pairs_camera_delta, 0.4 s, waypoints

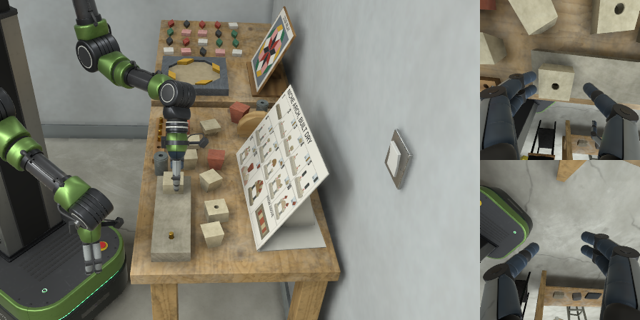R -392 258 1306, -12 83 55, 38 55 -74, 65, tips 0 -42 145, 12 40 146, -12 40 146. L -179 42 1416, -8 76 64, 8 65 -76, 72, tips 0 45 145, 12 -44 147, -12 -44 147. Base. Camera 1772, 7 -78 -62

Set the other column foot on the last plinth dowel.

R: position x=+0 y=+1 z=+0 grip=+1 thumb thumb_x=+0 thumb_y=+0 thumb_z=+0 index index_x=+0 index_y=+0 index_z=+0 middle middle_x=+0 middle_y=+0 middle_z=+0 | L: position x=+111 y=+52 z=-41 rotation rx=-0.5 ry=-7.2 rz=-7.0 grip=+1 thumb thumb_x=+0 thumb_y=+0 thumb_z=+0 index index_x=+0 index_y=-1 index_z=+0 middle middle_x=+0 middle_y=-1 middle_z=+0 | base forward=+0 left=+0 turn_left=+0.0
